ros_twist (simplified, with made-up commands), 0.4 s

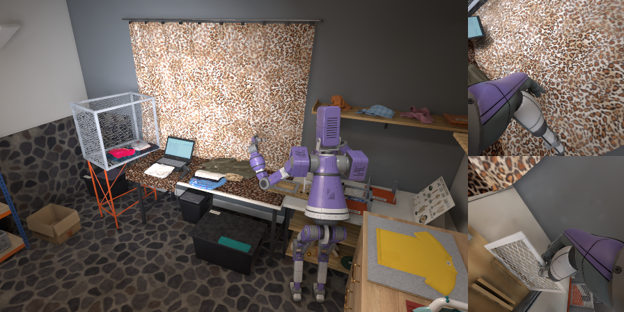R 515 -72 139, -16 -41 -90, 93 -37 1, 0, tips 15 39 125, 24 54 125, 7 54 126, -10 41 58. L 559 412 458, 67 -74 -2, -74 -67 0, 96, tips 15 12 123, 21 -106 124, 4 -106 125, -13 -107 122. Base. Camera -1641 557 1340, 90 4 -43, 4 -100 1

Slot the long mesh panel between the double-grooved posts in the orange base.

right_twist: {linear: {x: -0.001, y: -0.066, z: 0.155}, angular: {x: 0.00, y: 0.00, z: 0.00}}
right_gripper: {position: 0.000}
right_thumb: {thumb_x: 0.000, thumb_y: 0.000, thumb_z: 0.000}
right_index: {index_x: 0.000, index_y: 0.000, index_z: 0.000}
right_middle: {middle_x: 0.000, middle_y: 0.000, middle_z: 0.000}
right_ring: {ring_x: 0.000, ring_y: 0.002, ring_z: -0.004}
left_twist: {linear: {x: 0.000, y: 0.000, z: 0.000}, angular: {x: 0.00, y: 0.00, z: 0.00}}
left_gripper: {position: 0.096}
left_thumb: {thumb_x: 0.000, thumb_y: 0.000, thumb_z: 0.000}
left_index: {index_x: 0.000, index_y: 0.000, index_z: 0.000}
left_middle: {middle_x: 0.000, middle_y: 0.000, middle_z: 0.000}
left_ring: {ring_x: 0.000, ring_y: 0.000, ring_z: 0.000}
cmd_vel: {linear: {x: 0.000, y: 0.000}, angular: {z: 0.000}}
